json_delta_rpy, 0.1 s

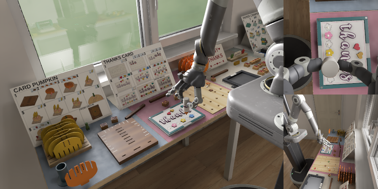R 425 119 106, 1 39 -92, 100 -3 0, 25, tips 0 -27 158, 30 107 171, 0 22 160, -30 111 168. Base. Camera -277 681 701, 78 -37 -51, -48 -87 -10

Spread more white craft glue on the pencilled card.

{"arm": {"position": {"x": 0.1, "y": -1.8, "z": -7.0}, "grip": 0.07}}
